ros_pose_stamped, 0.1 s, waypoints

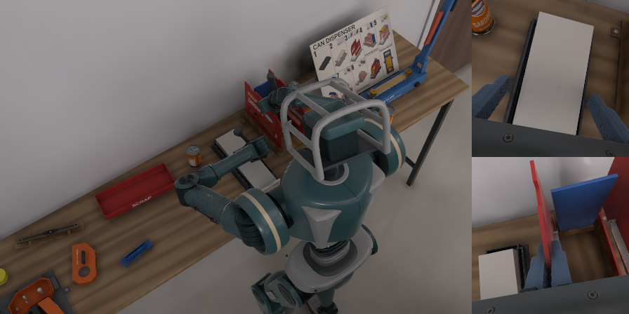R 552 -166 183, 65 0 -76, 0 -100 0, 5. L 475 -13 75, 58 0 -82, 1 -100 0, 104. Base. Camera -443 569 1582, 50 -30 -82, -56 -83 -4
right_pose: {position: {x: 0.5518, y: -0.1656, z: 0.1830}, orientation: {x: 0.939, y: 0.001, z: 0.344, w: 0.001}}
right_gripper: {position: 0.0049}
left_pose: {position: {x: 0.4750, y: -0.0126, z: 0.0754}, orientation: {x: 0.953, y: 0.006, z: 0.302, w: 0.000}}
left_gripper: {position: 0.1044}
base: {forward: 0.0000, left: 0.0000, turn_left: 0.000}

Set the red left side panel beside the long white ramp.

right_pose: {position: {x: 0.5522, y: -0.1653, z: 0.2006}, orientation: {x: 0.938, y: 0.003, z: 0.346, w: 0.002}}
right_gripper: {position: 0.0000}
left_pose: {position: {x: 0.4724, y: 0.0095, z: 0.0934}, orientation: {x: 0.951, y: 0.003, z: 0.310, w: 0.000}}
base: {forward: 0.0002, left: 0.0000, turn_left: 0.000}
